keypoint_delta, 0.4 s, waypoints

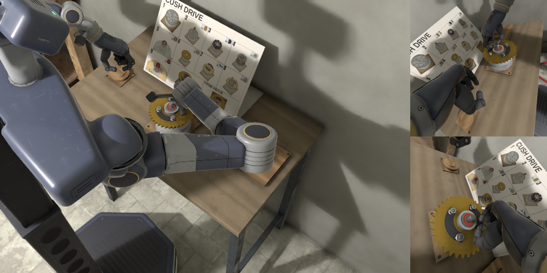R -81 1128 876, -1 100 0, -11 0 99, 8, tips 15 30 107, 18 63 108, 6 43 74, -10 40 66, -21 39 60. L -288 1074 984, 2 97 -25, -99 -1 -11, 7, tips 17 -32 106, 18 -63 107, 7 -43 74, -10 -40 66, -22 -39 59. Base. Camera 1226, 0 83 56, 100 0 0

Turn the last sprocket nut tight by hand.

R525500502501500504503500495t504502500i500500500m500500500r500500500l501500499 L497500501500500500500500500t500500500i500500500m500500499r500500499l500500500 B499501501
